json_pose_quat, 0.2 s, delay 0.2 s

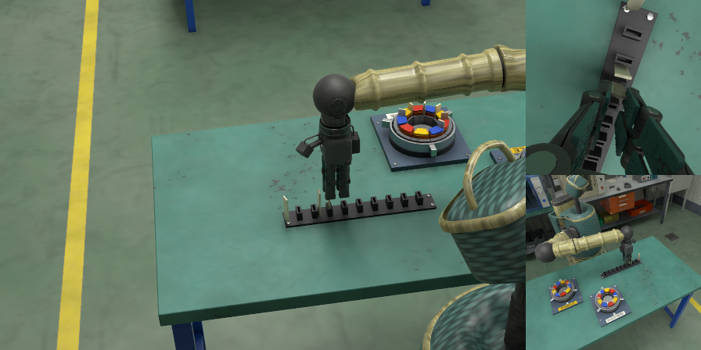R 665 -121 77, -1 0 -100, 90 -44 -1, 16. Base. Camera -492 737 1234, 68 -40 -61, -54 -84 -6
{"arm": {"position": [0.665, -0.121, 0.077], "rotation": [0.002, -0.847, -0.531, 0.002], "gripper": 0.016}, "base": [0.000, 0.000, 0.000]}

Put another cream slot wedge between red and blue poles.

{"arm": {"position": [0.664, -0.120, 0.091], "gripper": 0.000}}
